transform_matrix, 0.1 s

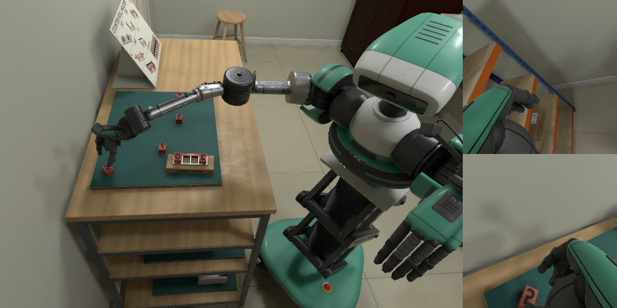R 730 -487 84, 33 4 -94, 11 -99 0, 30, tips 15 16 124, 15 78 125, 6 44 74, -10 40 66, -22 39 60. L 426 249 331, 0 0 -100, -100 0 0, 96, tips 15 12 123, 21 -106 124, 4 -106 125, -13 -107 122, -28 -104 102. Base. Camera 869 266 816, -47 -53 -71, -80 60 8
right matrix: 0.936 0.114 0.333 0.730 0.108 -0.994 0.036 -0.487 0.335 0.002 -0.942 0.084; gripper: 0.030; thumb: 0.015 0.016 0.124; index: 0.015 0.078 0.125; middle: 0.006 0.044 0.074; ring: -0.010 0.040 0.066; little: -0.022 0.039 0.060
left matrix: 0.001 -1.000 -0.001 0.426 -1.000 -0.001 0.000 0.249 0.000 0.001 -1.000 0.331; gripper: 0.096; thumb: 0.015 0.012 0.123; index: 0.021 -0.106 0.124; middle: 0.004 -0.106 0.125; ring: -0.013 -0.107 0.122; little: -0.028 -0.104 0.102
base: 0.000 0.000 0.000

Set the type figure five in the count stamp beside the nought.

right matrix: 0.935 0.106 0.340 0.730 0.102 -0.994 0.029 -0.488 0.341 0.008 -0.940 0.080; gripper: 0.029; index: 0.015 0.077 0.125; middle: 0.006 0.044 0.075; little: -0.021 0.040 0.059
left matrix: 0.000 -1.000 0.000 0.425 -1.000 0.000 0.000 0.249 0.000 0.000 -1.000 0.331
